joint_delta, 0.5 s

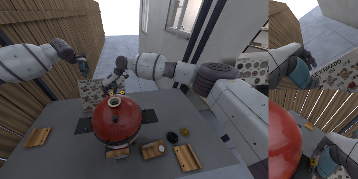R joints 107 6 -94 78 114 -58 -49, 630 284 265, 0 0 -100, -39 92 0, 9, tips 15 37 152, 26 77 154, 9 56 79. L joints 93 76 -68 104 58 -72 52, 721 520 352, 0 0 -100, -93 -37 0, 34, tips 22 -31 153, 34 -85 154, 9 -85 154. Torso joints 497. Base. Head 12 41. Camera 187 16 732, 74 15 -66, 20 -98 0

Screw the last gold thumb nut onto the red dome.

R502503496507493512517491t520545479i506459479m500500500 L499500499499500501500499t500500500i500500500m500500500 B500500500 E499500
